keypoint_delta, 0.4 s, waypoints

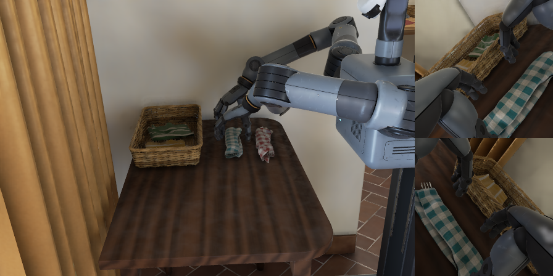R 73 580 1491, -1 100 0, -93 -1 -36, 77, tips 17 0 124, 28 93 125, 6 93 125, -17 93 121. L 72 579 1345, -1 100 9, 94 4 -35, 79, tips 17 1 124, 28 -94 125, 6 -94 124, -17 -95 121. Base. Camera 648, -2 40 92, 100 4 0

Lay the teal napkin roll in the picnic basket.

R496551502496500498505501501t500500500i500500500m500501500r500500500 L493551501505500495497500498t500500500i500500500m500501500r500500500 B500500500
